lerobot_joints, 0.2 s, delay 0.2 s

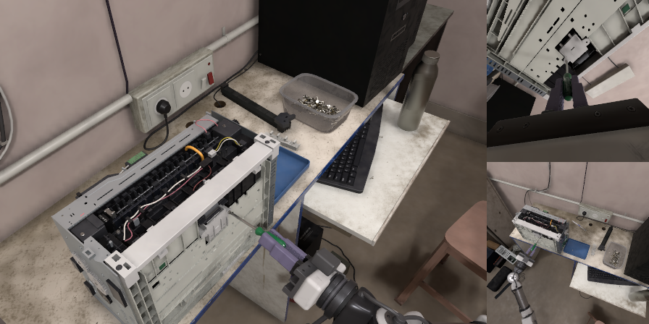R joints 78 14 -118 121 -66 -53 97, 751 150 946, 99 -12 11, 4 85 52, 15. Torso joints 682. Camera 543 493 1521, 44 -57 -70, -80 -60 -1
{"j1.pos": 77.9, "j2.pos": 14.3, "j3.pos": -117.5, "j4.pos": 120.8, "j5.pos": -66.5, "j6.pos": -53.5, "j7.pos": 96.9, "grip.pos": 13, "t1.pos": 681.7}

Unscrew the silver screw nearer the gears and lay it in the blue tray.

{"j1.pos": 77.7, "j2.pos": 14.0, "j3.pos": -117.1, "j4.pos": 120.7, "j5.pos": -66.3, "j6.pos": -53.1, "j7.pos": 94.9, "grip.pos": 0, "t1.pos": 681.6}
